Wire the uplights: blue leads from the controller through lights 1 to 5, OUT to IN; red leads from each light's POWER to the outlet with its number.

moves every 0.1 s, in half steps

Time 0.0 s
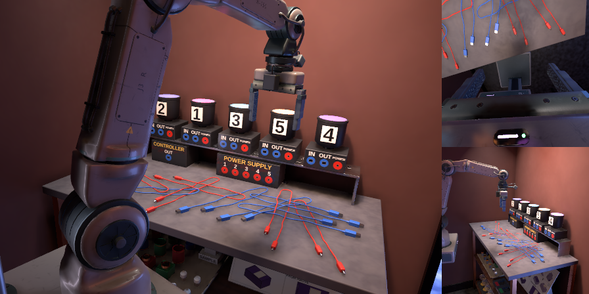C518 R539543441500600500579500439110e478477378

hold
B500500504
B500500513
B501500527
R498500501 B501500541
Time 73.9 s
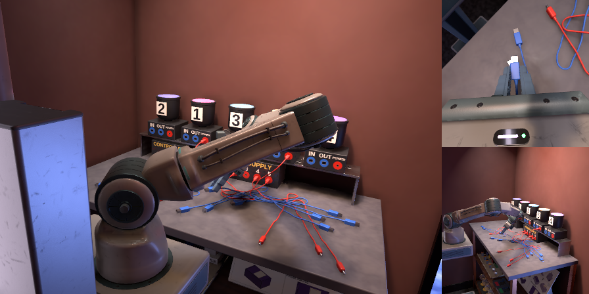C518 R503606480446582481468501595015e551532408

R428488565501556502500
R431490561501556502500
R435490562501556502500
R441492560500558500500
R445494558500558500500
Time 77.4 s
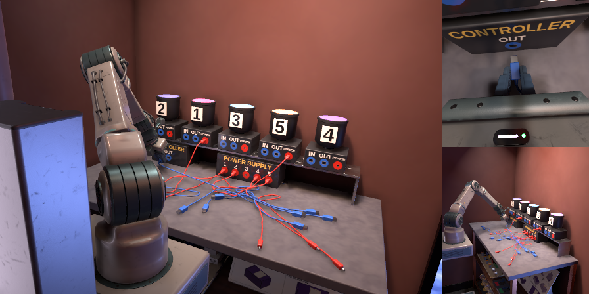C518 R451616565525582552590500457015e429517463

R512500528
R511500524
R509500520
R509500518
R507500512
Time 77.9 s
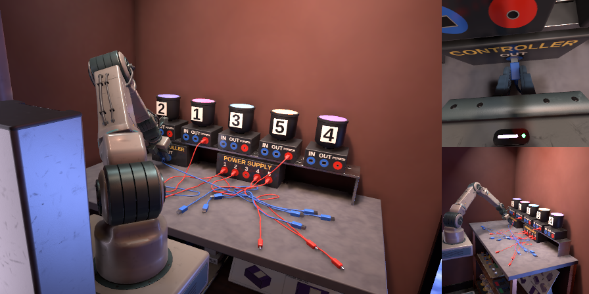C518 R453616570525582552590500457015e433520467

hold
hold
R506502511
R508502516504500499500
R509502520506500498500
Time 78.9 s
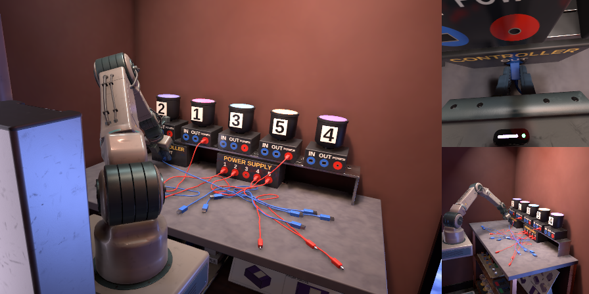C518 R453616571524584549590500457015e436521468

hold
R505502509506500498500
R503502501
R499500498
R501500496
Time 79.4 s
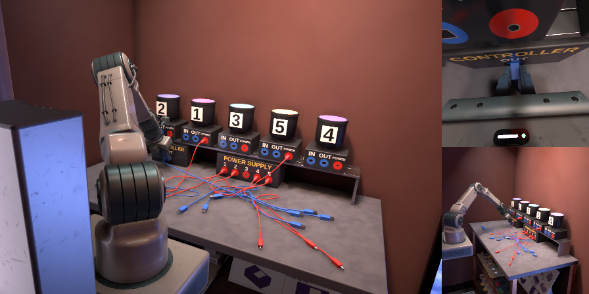C518 R453616571524582551590500457015e434520468

R499500496
hold
hold
R499500496500500500515
hold
hold
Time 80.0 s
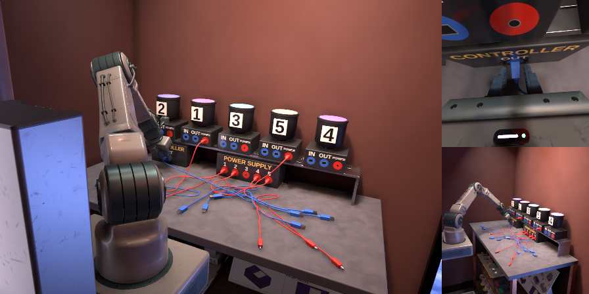C518 R453616571524582552591500458030e434520467

hold
R499490492
R495470481
R496448465498500501500
R508434450496498501500
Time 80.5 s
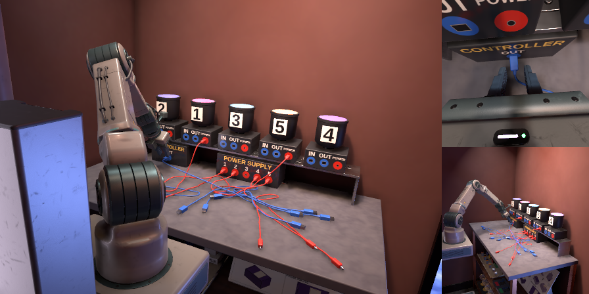C518 R452608565524583551591500458030e433514463

R529428440492494503500
R553432436489492504500
R570440436485492505500
R582448438483490506500
R587452441481490507500
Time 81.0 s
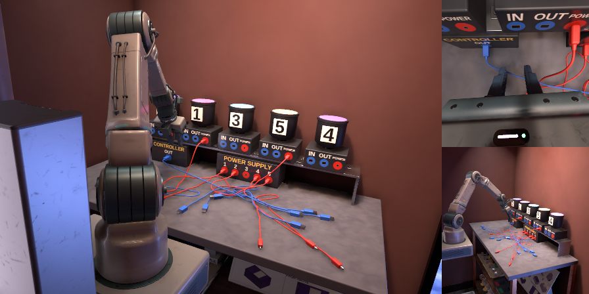C518 R469592548516589543594500465030e451495450

R589454440479488507500
R590462438479488508500
R594472436479488508500
R594488436479486506500
R596506435479486506500
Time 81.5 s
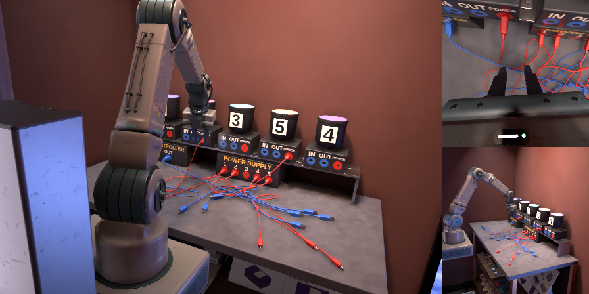C518 R494585530506596526597500477030e471487440

R594524436480488503500
R592538437480488503500
R590544438482490502500
R591548439484492502500
R588546443485492501500
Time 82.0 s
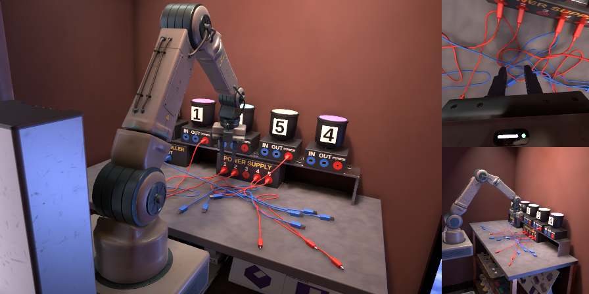C518 R519595513501599510599500487030e484490440

R583544447488492502500
R570538453492494501500
R555530463
R536518476
R516508490
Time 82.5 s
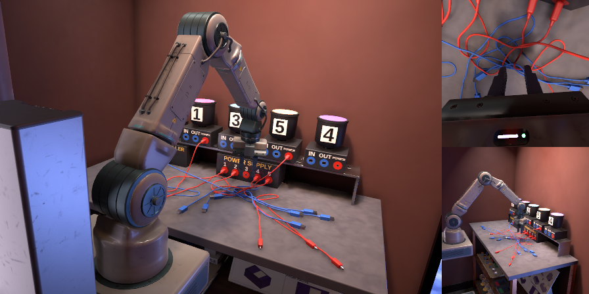C518 R534603503500600506600500491030e494493441

hold
hold
hold
R504476494500502500505
R508454487502506499500
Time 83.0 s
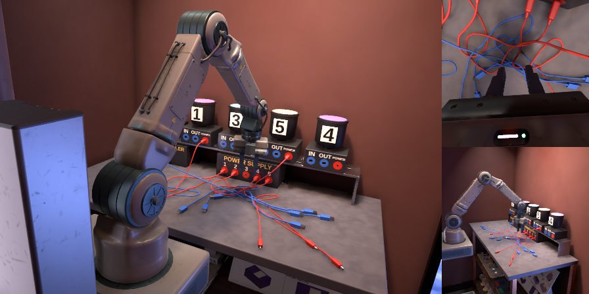C518 R534600503501600506599500489035e494493440

R523458464506520498500
R536476440510534498500
R541494432516544496500
R542508434517550494500
R541514443516552492500
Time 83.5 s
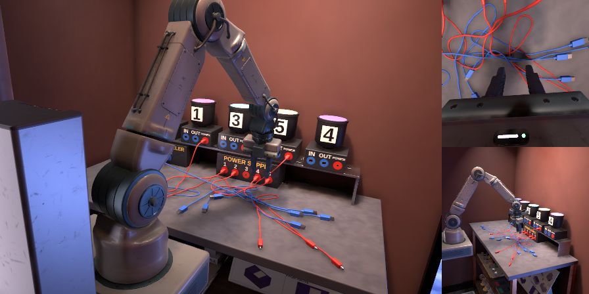C518 R544597487509598516589500454035e491486428

R543516448516552490500
R544516452515554488500
R548516457514554486500
R553516464512554485500
R557516469509554484500
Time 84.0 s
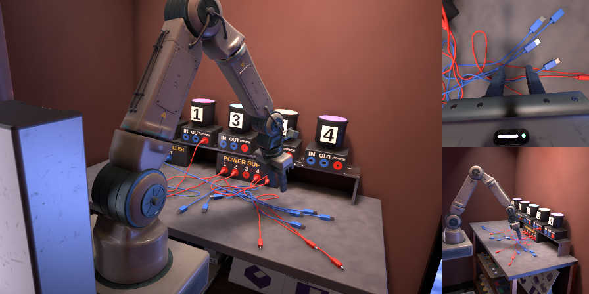C518 R557602475530593519554500416035e489484427

R561516476508552482500
R566516478508552482500
R573518484506554481500
R578518491504552482500
R580518499502548482500
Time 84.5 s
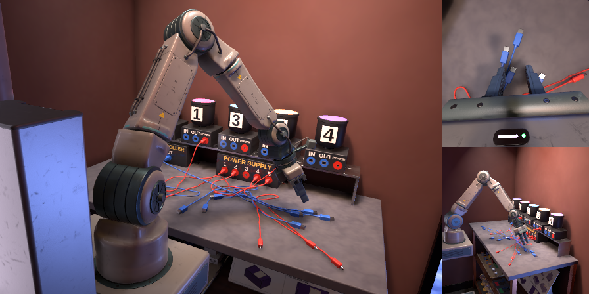C518 R577606470551586504507500400035e486494446

R584518497500544483500
R574518499498530488500
R560516502498516494500
R535510498
hold
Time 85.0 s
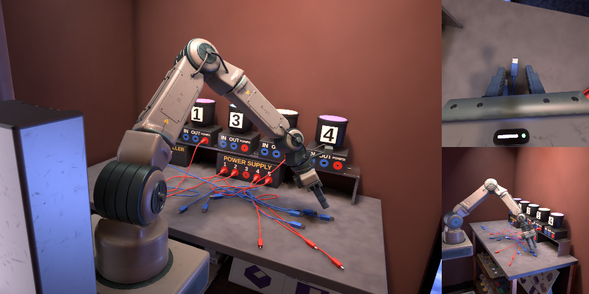C518 R592610470556582492488499401035e490510461

hold
hold
R507526502500496500500
R514550503502494499500
R514558503502494499500
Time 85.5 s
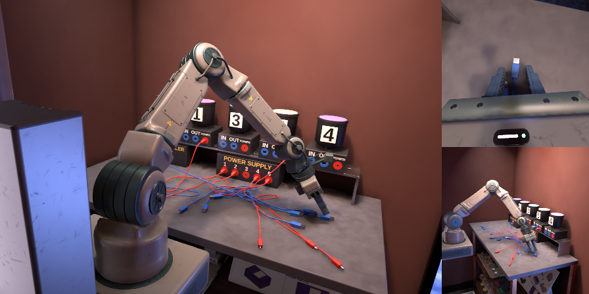C518 R594617471557582495490500400035e493512462

R509550501
R503532501
R501514502
R500506500
hold
hold
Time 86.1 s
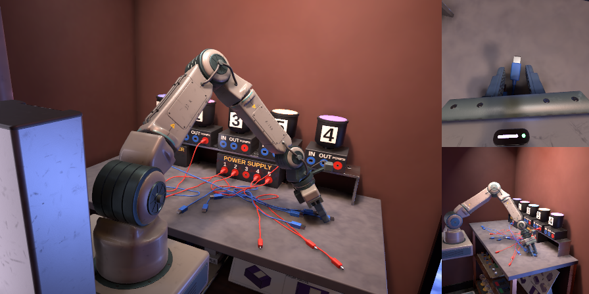C518 R595622471558582496492501400035e497516463

R500506500498500501465
hold
hold
hold
R500506494
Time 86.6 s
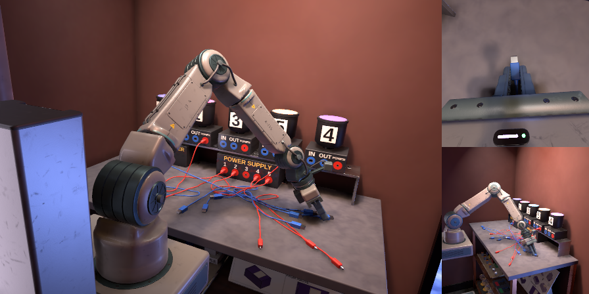C518 R595622472558581496492501400015e497516463

hold
hold
R492482496498498501500
R487456498499492503500
R484438508501474502500
R486438514500454500500
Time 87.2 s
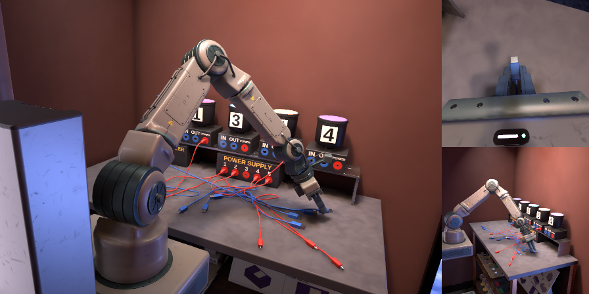C518 R592615472557582501501500400015e495508457

R490446519500444500500
R493452522501442502500
R496456523501442502500
R498458524501442502500
R499458526503442501500e558482390
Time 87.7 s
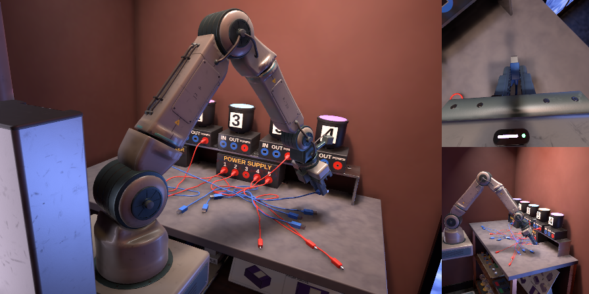C518 R590602477549582529552499415015e508493427

R499458528503442501500e557496399
R503456537502438499500
R507456538502442499500
R514468544503456501500
R518480549501472502500
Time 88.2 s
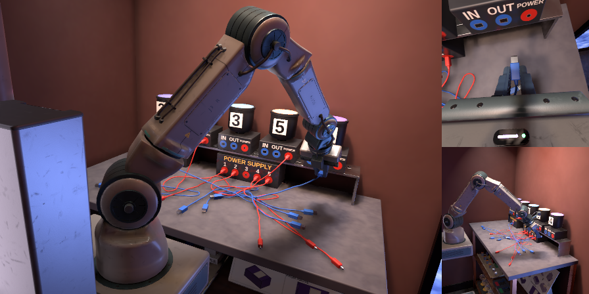C518 R592591487529582550587499451015e522495406

R512492534501486502500
R505498513
hold
hold
R500502500
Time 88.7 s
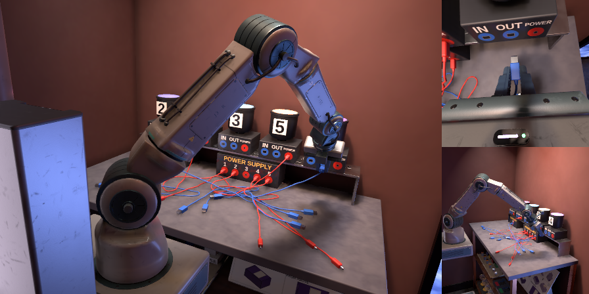C518 R594590491525582552590500457015e525498407

hold
hold
R504500518500498500500
R509500535
R512502538
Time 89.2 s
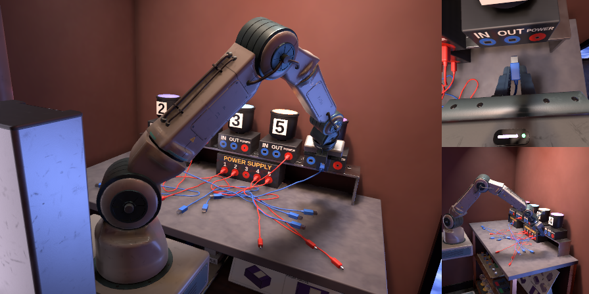C518 R595590495524582552590500457015e526499410

R514500533
R512498528
R511502524
R509500520499500498500
R509500518
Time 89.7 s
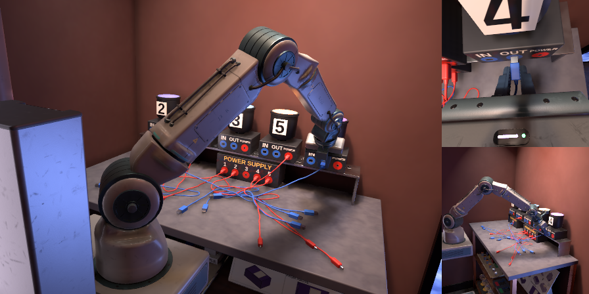C518 R598590501525582552590500457015e528503416

R507502514
R503502509
hold
hold
hold
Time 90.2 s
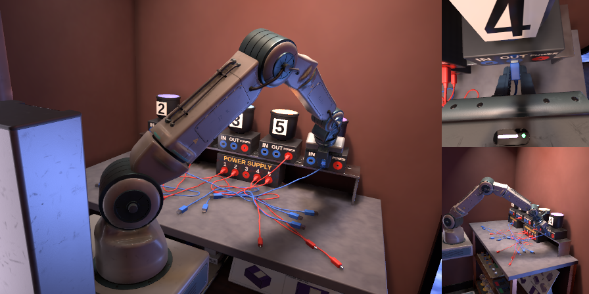C518 R598589502525582551590500457015e528503417

R505502513504500499500
R507502519
R508502521506500498500
R507502519
R508502521502500499500
